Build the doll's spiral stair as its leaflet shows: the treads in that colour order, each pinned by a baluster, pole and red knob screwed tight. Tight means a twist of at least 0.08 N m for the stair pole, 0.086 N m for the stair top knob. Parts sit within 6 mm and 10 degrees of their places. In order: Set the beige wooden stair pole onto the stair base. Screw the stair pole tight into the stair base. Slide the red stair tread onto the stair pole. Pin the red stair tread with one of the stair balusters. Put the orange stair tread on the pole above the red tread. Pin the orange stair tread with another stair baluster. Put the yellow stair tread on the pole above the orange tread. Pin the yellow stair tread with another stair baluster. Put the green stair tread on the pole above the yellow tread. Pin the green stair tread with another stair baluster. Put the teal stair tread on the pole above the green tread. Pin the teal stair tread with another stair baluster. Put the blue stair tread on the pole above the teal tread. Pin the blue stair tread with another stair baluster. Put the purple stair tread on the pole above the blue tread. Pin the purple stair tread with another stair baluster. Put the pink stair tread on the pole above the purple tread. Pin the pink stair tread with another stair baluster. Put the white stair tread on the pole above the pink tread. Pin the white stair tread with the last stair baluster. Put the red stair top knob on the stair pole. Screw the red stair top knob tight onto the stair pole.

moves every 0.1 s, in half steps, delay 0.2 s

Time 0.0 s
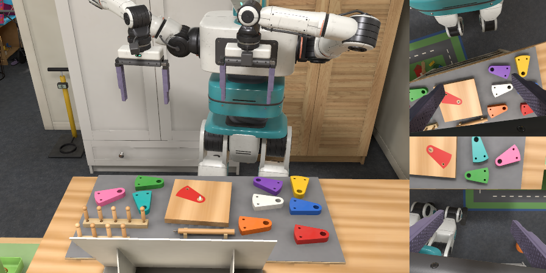C532 R447649549500600500401500516128e407580613 L526645540500600500599500484128e599587525

hold
B496500500
B485500500
B471500500
B458500499
B449500499
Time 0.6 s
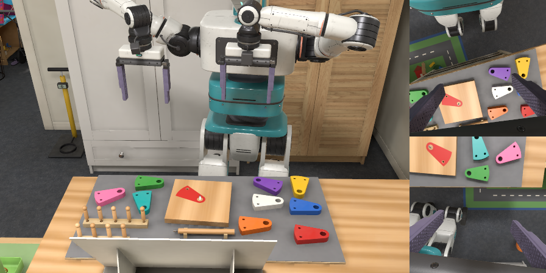C532 R447649552500600500401500516128e408580615 L526645543500600500599500484128e599587527

B443500499
B441500499
B443500499
B450500499
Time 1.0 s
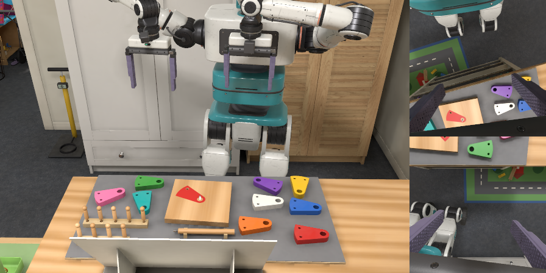C532 R451649576500600500401500516128e411580637 L530645567500600500599500483128e603587548

B459500499
B471500500
B485500500
B497500498
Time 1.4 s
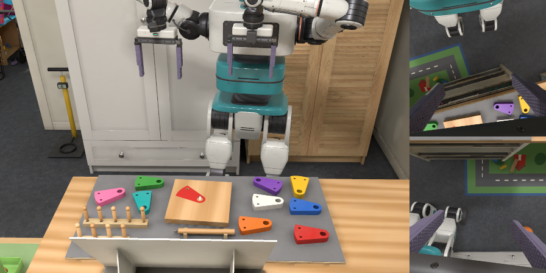C532 R455649597500600500401500517128e415580660 L533645588500600500599500483128e606587570

B503500493
B506500485
B508500477
R499500502 B509500469
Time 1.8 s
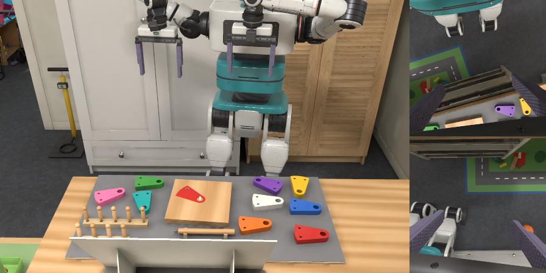C532 R454649599500600500402500518128e415580664 L533645589500600500598500481128e606587573

B511500462
B514499455
B516499449
L498500499 B518499443
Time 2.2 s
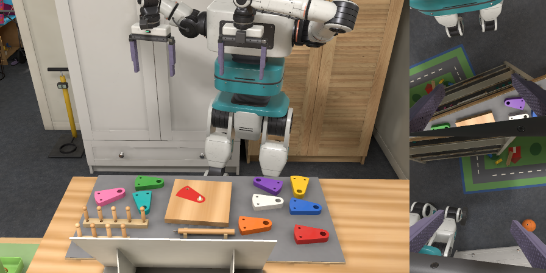C532 R447649605500600500404500528128e415581672 L524645586500600500596500471128e597587564

R499500502 L497500501 B520499437
B521499433
B523498429
B524498425
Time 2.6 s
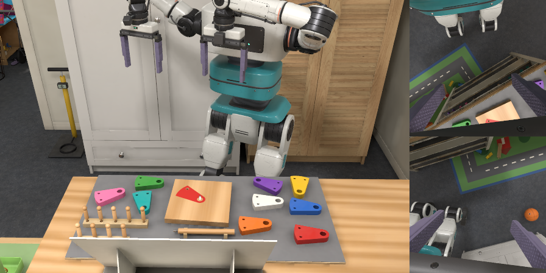C532 R435649615500600500411500545128e416581686 L507645583500600500589500454128e576587548

B525498422
B525498420
B525498419
R499500502 B526498419
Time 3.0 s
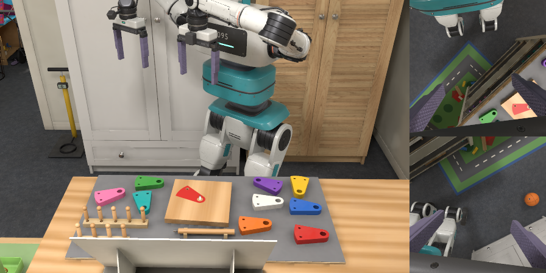C532 R423649632500600500424500565128e421581705 L486645583500600500576500435128e545587534

B526498420
B525498421
R500500500 B524499422
B524499425
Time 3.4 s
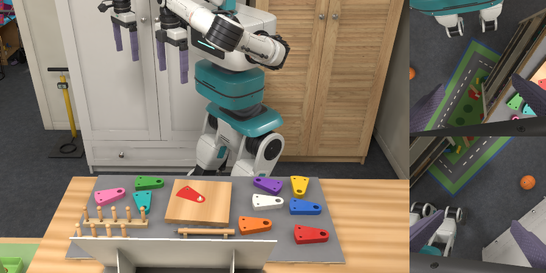C532 R415649652500600500442500582128e431581723 L463645589500600500557500418128e508587526

B523498428
B522498432
B520499437
B518499443
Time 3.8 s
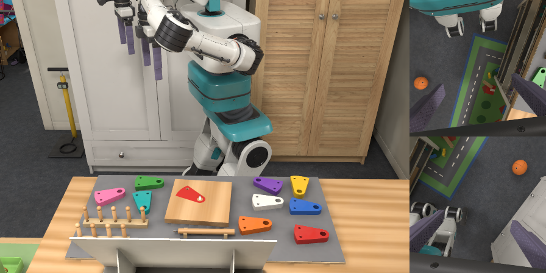C532 R412649671500600500463500593128e444581737 L445645599500600500537500407128e474587528

B516499449
R500500500 B514500455
B512500462
L501500498 B510500469
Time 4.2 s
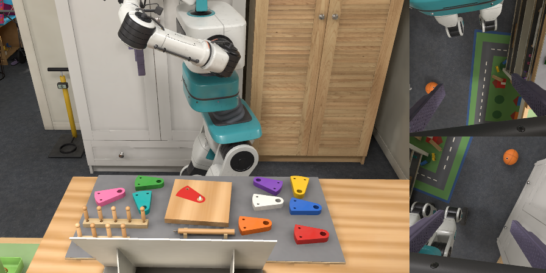C532 R413649686500600500479500598128e457581746 L433645609500600500521500402128e448587535

R501500498 L501500498 B508500476
B505500484
R499500497 L501500498 B502500492
B500500500
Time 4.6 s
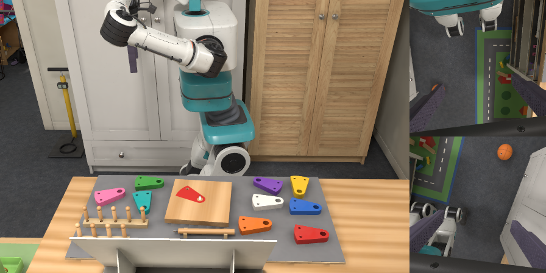C532 R414649693500600500488500599128e464581749 L428645615500600500512500401128e434587540

B501500507
B502500514
B502500521
B502500527
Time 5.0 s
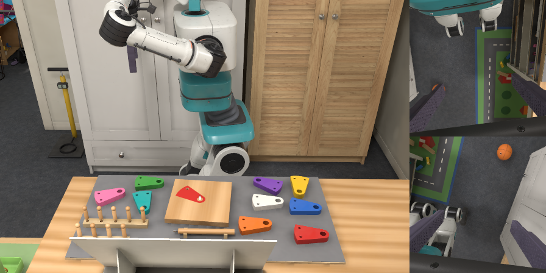C532 R413649692500600500487500599128e464580749 L428645614500600500512500401128e433587540

B503500533
B504500539
R498500499 B505500546
L501500498 B505500551
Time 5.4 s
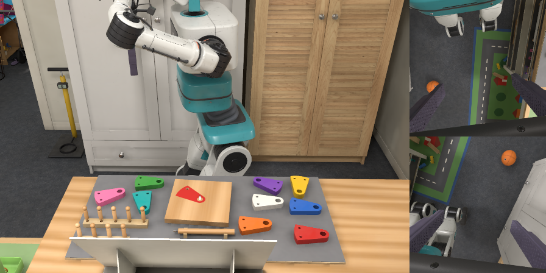C532 R407649684500600500478500598128e453580745 L428645607500600500521500402128e440587535

B506500556
R501500498 B506500561
B506501565
B507501569
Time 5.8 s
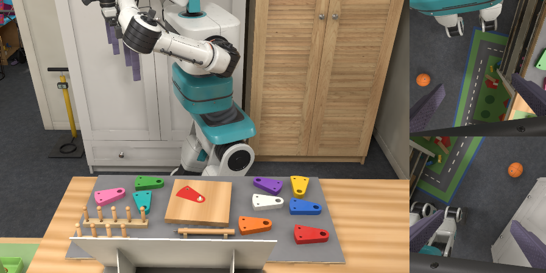C532 R396649667500600500462500593128e433580736 L430645595500600500537500407128e453587525

B507500573
R498500499 B507500576
L500500500 B508501578
B508501580
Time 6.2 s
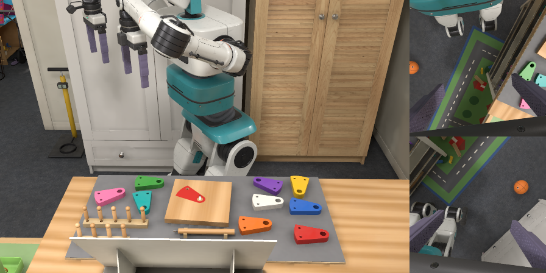C532 R387649642500600500443500582128e409580718 L436645579500600500556501417128e473587517

B508501582
B508500582
B508500582
B508501582
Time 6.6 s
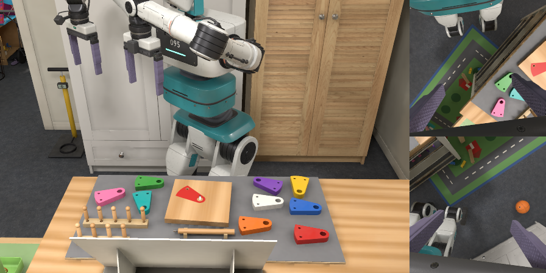C532 R384649612500600500424500566128e386580691 L447645563500600500575501434128e498587512

B508501582
B508500580
B508500578
B508501575
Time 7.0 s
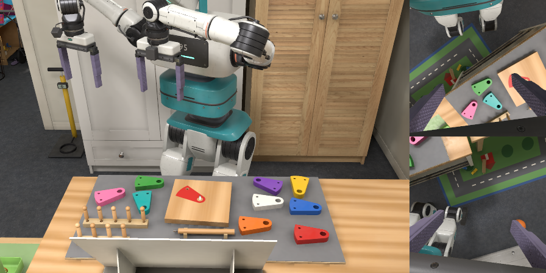C532 R389649581500600500410500544128e371580658 L462645550499600500589501455128e524587513

B507501572
B506500569
B506500565
B506500560
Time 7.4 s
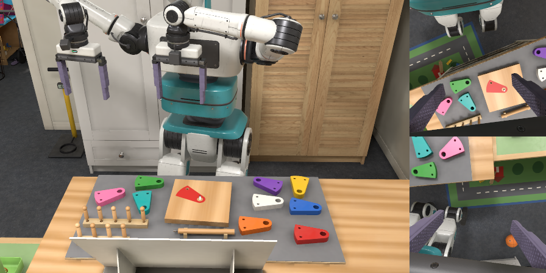C532 R399649556500600500403500523128e364580626 L477645542499600500597501477128e547587521

R500500500 B506501555
B505501550
B504500544
B504500539
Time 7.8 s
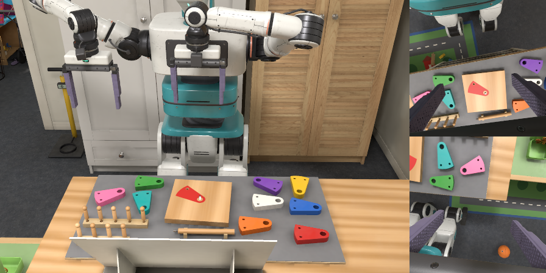C532 R411649538500600500400500505128e364580599 L491645538499600500600501495128e564587530

B503500533
R500500500 L498500499 B502500526
B502500519
B502500513
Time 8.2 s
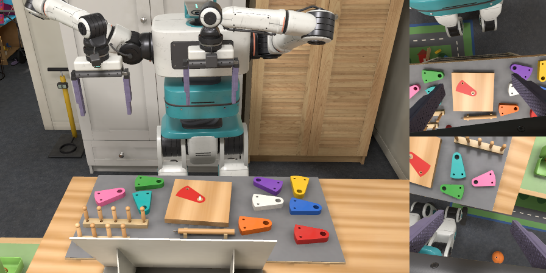C532 R421649528500600500400500493128e367580582 L500645537499600500600501506128e574587538

R497500501
hold
hold
hold
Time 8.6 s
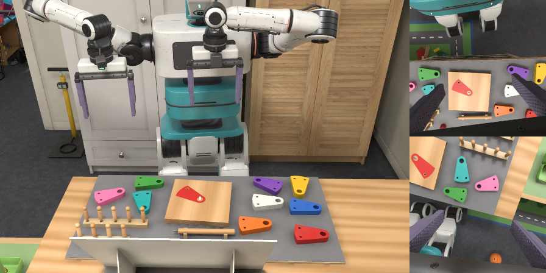C532 R423649525500600500400500490128e368580577 L502645537500600500600500509128e576587541

hold
hold
R502500501501502498500
R504500500500506496500
R510502497499510491500
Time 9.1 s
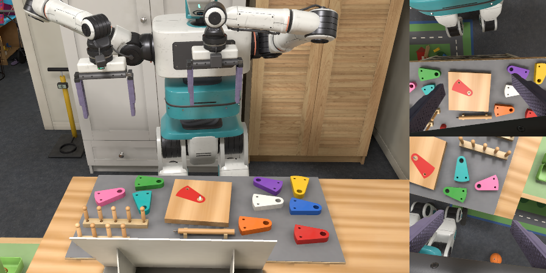C532 R423649526500600500400500490128e368580577 L502645537500600500600500509128e576587541

R517502496499516487500e492506510
R521502495497522484500e491508514
R526500493497526480500e488514515
R531498490499530474500e486520516
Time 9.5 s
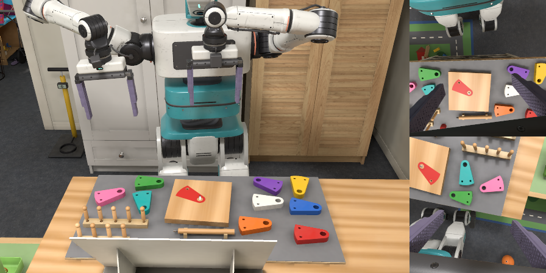C532 R426649525508600498400508500128e367582578 L502645537500600500600500509128e576587541

R520494486501536475500e484524515
R501494481503542480500
R487496478506546483500
R483496477509550482500
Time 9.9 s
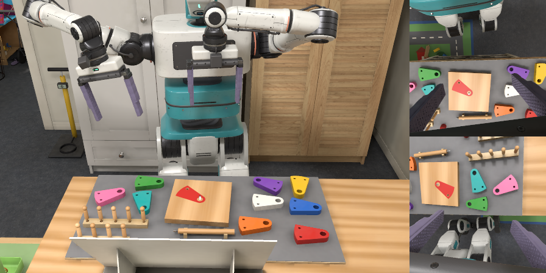C532 R431649522524597494407525525128e364586582 L502645537500600500600500509128e576587541

R484496475510552478500
R484500473513554477500
R484502473515556476500
R487504472521558474500e481556506
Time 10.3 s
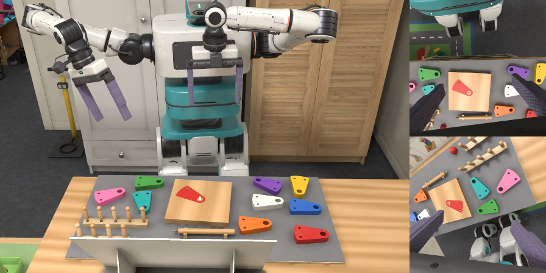C532 R427648517536593489429535561128e360594585 L502645537499600500600501509128e576587541

R490508471524560470500
R492510469528560470500
R497512469531560469500e491556495
R503516469535558468500e492568488
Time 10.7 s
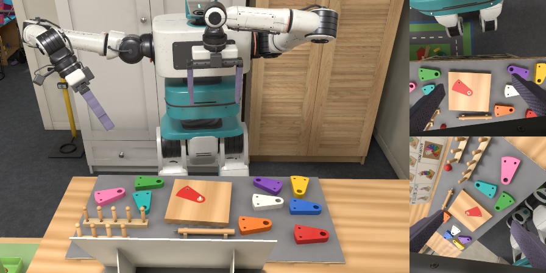C532 R424649510550585484472533590128e356605586 L502645537500600500600501509128e576587541

R510518467538556467500e495568479
R517520466542554467500e500564477 Le498500499
R525522467547552466500
R535522464550550468500
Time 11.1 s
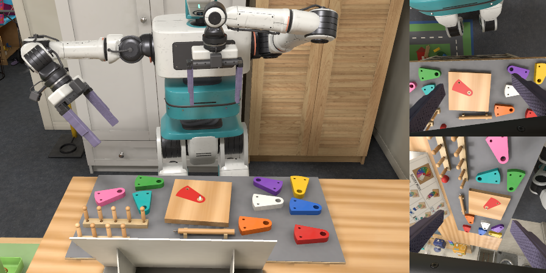C532 R425653503563576482520507598128e355619583 L502645537500600500600500509128e576587541

R542526467554546469500e516556457
R551524466555542472500e519544456
R559522468558540477500e523540451
R567522469559536479500e527536444
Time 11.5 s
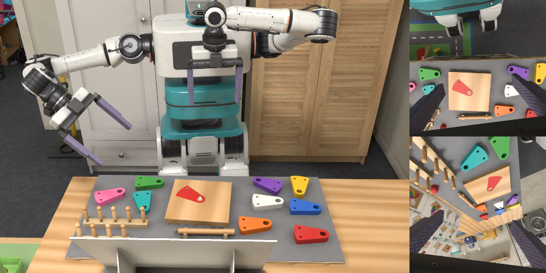C532 R434658496575565485549461578128e357633575 L502645537500600500600500509128e576587541

R574522472560534482500e532532442
R575524477562530489500e538526439
R572530484563528498500e541516436
R568534489563526504500e545514438
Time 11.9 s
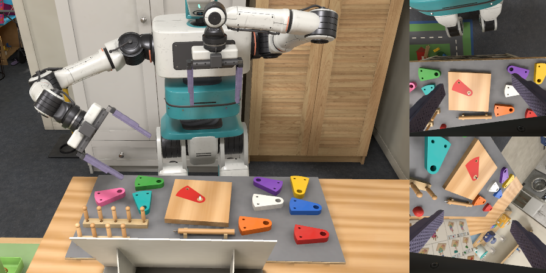C532 R449663489581558493557426536128e363641562 L502645537500600500600500509128e576587541

R567534491560526510500e550508435
R569534494558526517500e551498438
R565532497554526522500e553488439
R560530499550526525500e553484443
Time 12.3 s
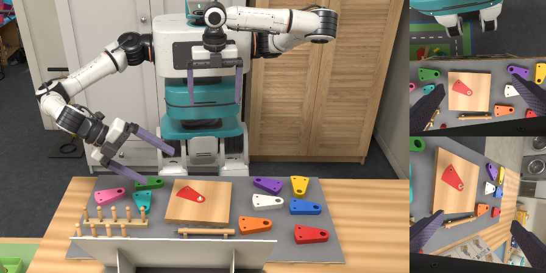C532 R465670487578562507562423487128e374644548 L502645537500600500600500509128e576587541

R556528498545528529500e557478444
R550526497539528532500e557476451
R544522497534530534500e555466454
R537522497529532536500
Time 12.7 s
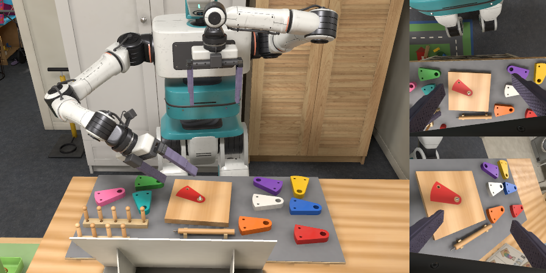C532 R478677486567573517569449449128e386641534 L502645537500600500600500509128e576587541

R532518495524534539500
R525516490520534537500e554462469
R518512487514534537500e550454474
R512508485508534535500e549456478
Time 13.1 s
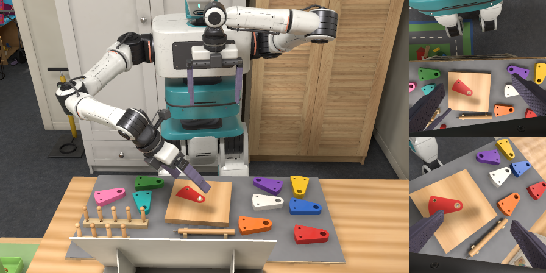C532 R486682485549585521563482424128e399634525 L502645537500600500600500509128e576587541

R508504484505534534500
R504502482503534531500
R501498481500532530500e542464490 Le500498500
R499496480497530526500e536460494
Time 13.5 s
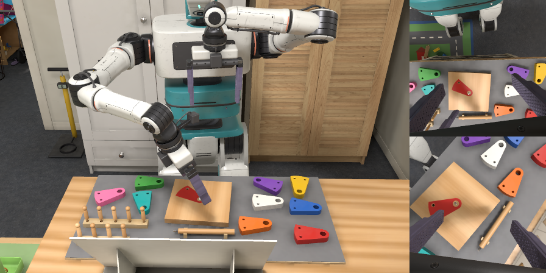C532 R488683482530594517542502409128e410625520 L502645537500600500600500509128e576587541

R498494482494530523500
R496492482492528521500
R494490481493524519500
R496492483494520517500
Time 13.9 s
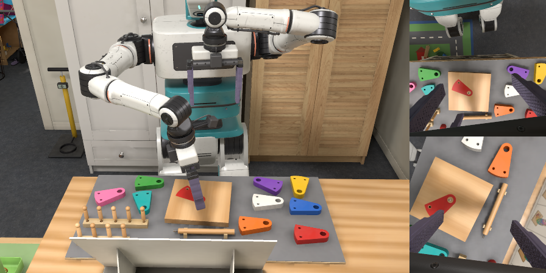C532 R488682478514599509519506402128e419618518 L502645537500600500600500509128e576588541

R497492486493518512500e522476499
R496492488494514511500
R495494492495510509500
R496496494496508505500
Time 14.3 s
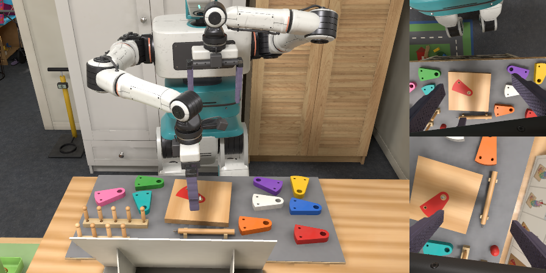C532 R487680474504600502503502400128e424613518 L502645537500600500600500509128e576587541

R500496496
R501498498499500502500
R502500501
R502500501500500500500
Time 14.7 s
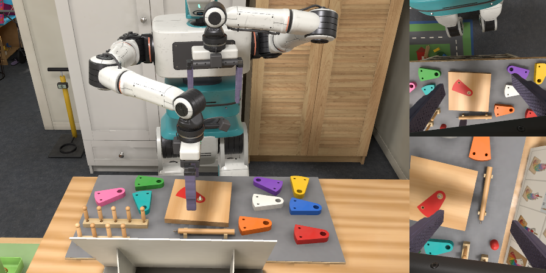C532 R487680473500600500498500400128e426611518 L502645537500600500600500509128e576587541

hold
R500504500
R507516498499500497500
R519532494500500494460
R534556489500500487460
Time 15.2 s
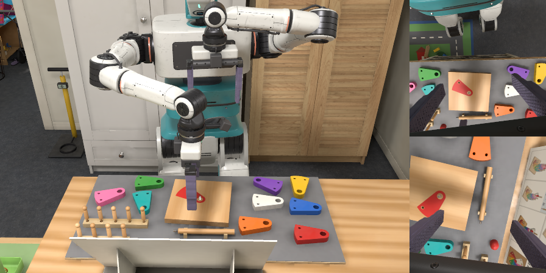C532 R487680473500600500498500400128e427611518 L502645537500600500600500509128e576587541

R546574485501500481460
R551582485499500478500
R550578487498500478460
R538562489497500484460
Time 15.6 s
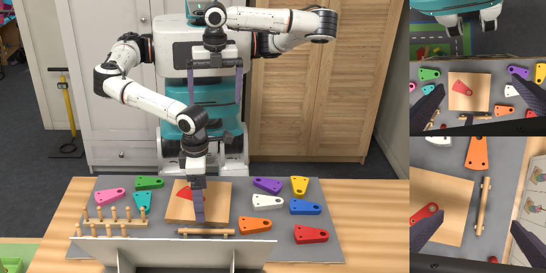C532 R494691471509600501498501400125e429618517 L502645537500600500600500509128e576587541

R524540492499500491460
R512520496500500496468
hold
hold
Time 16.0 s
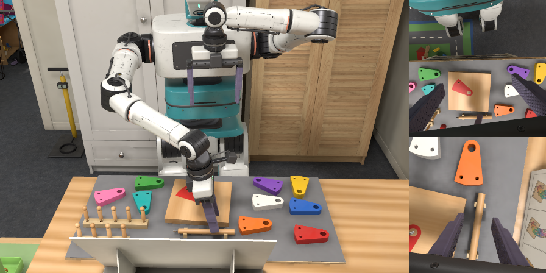C532 R502705468520598500498501400044e432628517 L502645537500600500600500509128e576587541

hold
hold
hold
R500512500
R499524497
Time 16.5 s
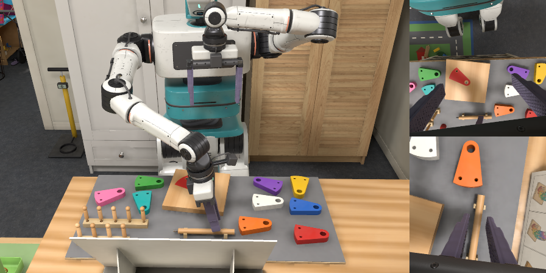C532 R503706468521598500498501400032e432629517 L502645537500600500600500509128e576587541

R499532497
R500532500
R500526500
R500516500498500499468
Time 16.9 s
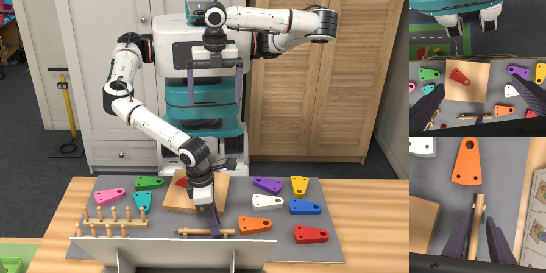C532 R502710468521598500498501400032e433631517 L502645537500600500600500509128e576587541

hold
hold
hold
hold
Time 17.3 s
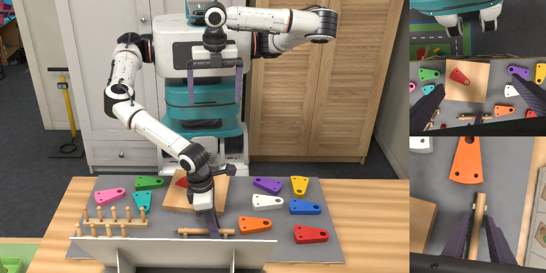C532 R502714468521598500498500400032e433633518 L502645537500600500600500509128e576587541

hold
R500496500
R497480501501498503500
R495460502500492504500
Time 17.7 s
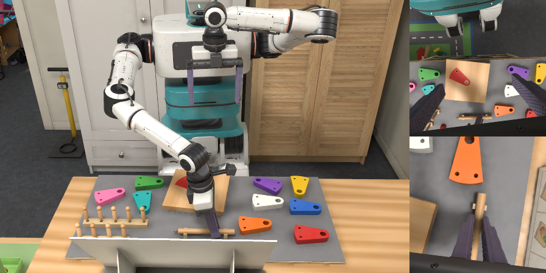C532 R502714468521598499498500400014e433633518 L502645537500600500600500509128e576587541

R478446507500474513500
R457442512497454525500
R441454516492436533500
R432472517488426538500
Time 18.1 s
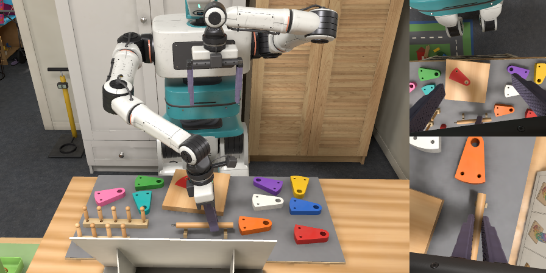C532 R500706469517599501508500400014e433628517 L502645537500600500600500509128e576587541

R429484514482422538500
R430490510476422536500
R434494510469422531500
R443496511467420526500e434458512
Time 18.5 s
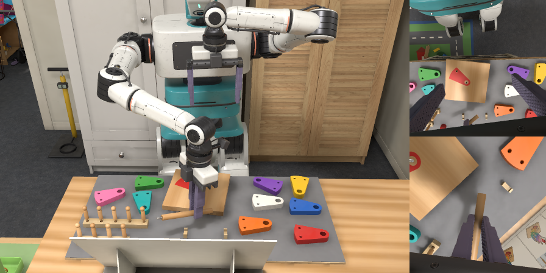C532 R486699472491599492558499419014e430619517 L502645537500600500600500509128e576587541

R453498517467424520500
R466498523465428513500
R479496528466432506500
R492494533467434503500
